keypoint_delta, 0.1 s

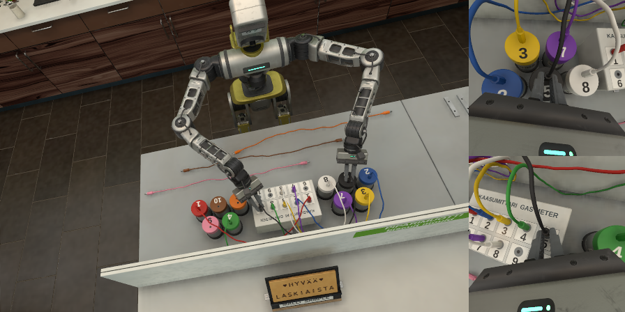R -107 1227 451, 37 78 -50, -81 1 -59, 12. L 264 1233 552, -10 79 -61, -99 -1 14, 13. Base. Camera 1351, -15 86 49, 99 17 0

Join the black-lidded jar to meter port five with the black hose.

R500533491481509503501509518 L503528494516509511492509515 B500500500
